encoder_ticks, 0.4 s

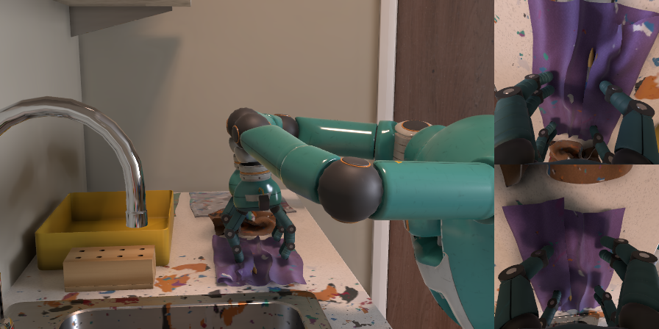R joints 111 48 -64 95 99 -101 -108, 487 -65 29, -9 0 -100, -100 -1 9, 70, tips 0 -44 145, 12 43 146, -12 43 147. L joints 113 45 -65 93 -81 101 74, 489 45 28, -7 0 -100, 100 0 -7, 70, tips 0 44 146, 12 -43 146, -12 -43 146. Torso joints 392. Base. Camera 637 1159 412, -11 -98 -18, -99 11 -1
3312,2592,1323,3127,3179,895,825,70,0,-44,145,12,43,146,-12,43,147,3329,2559,1310,3108,1121,3193,2893,70,0,44,146,12,-43,146,-12,-43,146,392,0,0,2048

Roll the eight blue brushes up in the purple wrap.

3309,2599,1327,3154,3184,895,844,71,0,-45,145,12,43,147,-12,43,147,3326,2566,1313,3137,1129,3193,2915,70,0,44,146,12,-43,146,-12,-43,146,392,0,0,2048
